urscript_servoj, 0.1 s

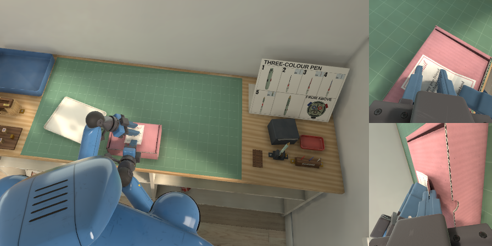R joints -47 -6 127 -41 -75 130, 474 -2 96, 88 1 -48, -48 0 -88, 0. L joints -10 16 111 35 -99 -42, 543 4 96, 26 -63 -73, -92 -39 0, 30. Torso joints 572. Base. Camera -94 -205 1381, 48 -1 -88, 9 -99 6
servoj([-0.8196, -0.1004, 2.2204, -0.7216, -1.3046, 2.2687]) # right
rq_move(254) # right
servoj([-0.1749, 0.2822, 1.9429, 0.6170, -1.7269, -0.7397]) # left
rq_move(174) # left
set_torso([0.572])
set_base([0.000, 0.000, 0.0000])

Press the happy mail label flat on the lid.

servoj([-0.8211, -0.1020, 2.2222, -0.7266, -1.3002, 2.2708]) # right
rq_move(216) # right
servoj([-0.1783, 0.2780, 1.9368, 0.6075, -1.7244, -0.7452]) # left
rq_move(173) # left
set_base([0.000, 0.000, -0.0001])
